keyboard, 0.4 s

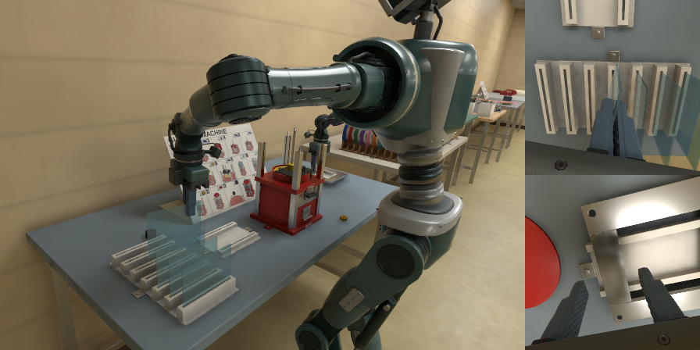R 279 466 1484, 0 100 0, 64 0 77, 56. L -157 369 762, 0 100 1, 62 1 -79, 2. Base. Camera 1255, 2 33 94, 100 -6 0

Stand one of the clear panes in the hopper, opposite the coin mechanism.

L> d25 r35 w32 e27 x2
